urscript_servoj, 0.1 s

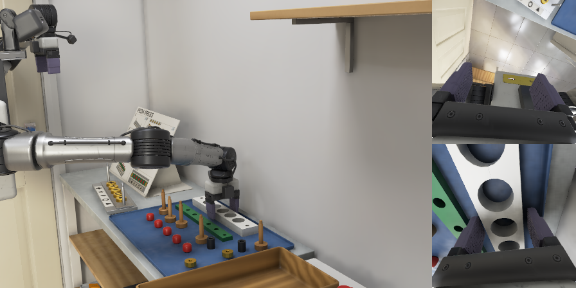R joints 91 41 -110 67 99 -72 -58, 638 -362 25, 0 0 -100, 99 -15 0, 70. L joints 132 38 -78 112 138 -109 86, 309 140 468, 0 0 -100, 0 -100 0, 94. Torso joints 291. Base. Camera -292 -1592 596, 58 78 -22, 80 -60 -3
servoj([1.5863, 0.7218, -1.9252, 1.1647, 1.7240, -1.2603, -1.0047]) # right
rq_move(65) # right
servoj([2.3067, 0.6589, -1.3579, 1.9542, 2.4035, -1.8955, 1.5068]) # left
rq_move(0) # left
set_torso([0.291])
set_base([0.000, 0.000, 0.0000])

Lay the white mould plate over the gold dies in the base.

rq_move(174) # right
